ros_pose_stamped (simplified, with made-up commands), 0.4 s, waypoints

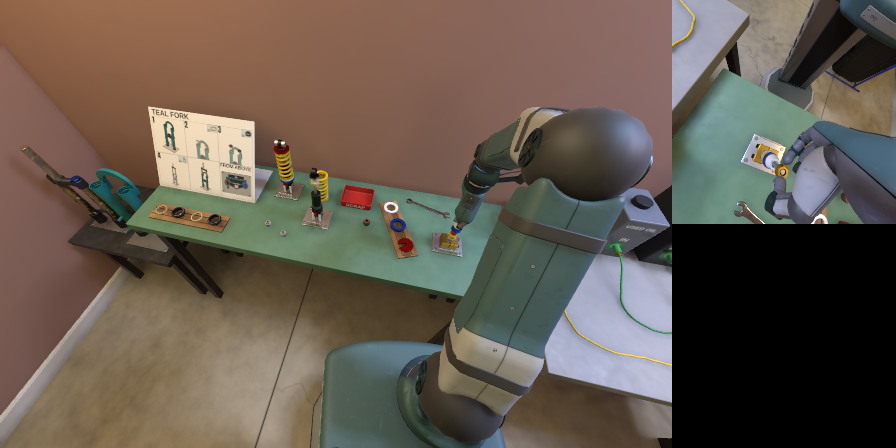R 540 -188 174, 53 -30 -80, -69 39 -61, 11, tips 17 28 106, 17 65 108, 6 44 74. Base. Camera 14 176 798, 60 3 -80, 4 -100 0
pose: {position: {x: 0.5401, y: -0.1877, z: 0.1740}, orientation: {x: -0.478, y: 0.818, z: -0.276, w: 0.162}}
gripper: {position: 0.0110}
thumb: {thumb_x: 0.0171, thumb_y: 0.0284, thumb_z: 0.1063}
index: {index_x: 0.0174, index_y: 0.0653, index_z: 0.1076}
middle: {middle_x: 0.0064, middle_y: 0.0435, middle_z: 0.0739}
base: {forward: 0.0000, left: 0.0000, turn_left: 0.000}

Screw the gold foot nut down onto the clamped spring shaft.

pose: {position: {x: 0.5403, y: -0.1878, z: 0.1740}, orientation: {x: -0.477, y: 0.818, z: -0.276, w: 0.162}}
gripper: {position: 0.0033}
thumb: {thumb_x: 0.0181, thumb_y: 0.0334, thumb_z: 0.1063}
index: {index_x: 0.0176, index_y: 0.0593, index_z: 0.1077}
middle: {middle_x: 0.0064, middle_y: 0.0437, middle_z: 0.0739}
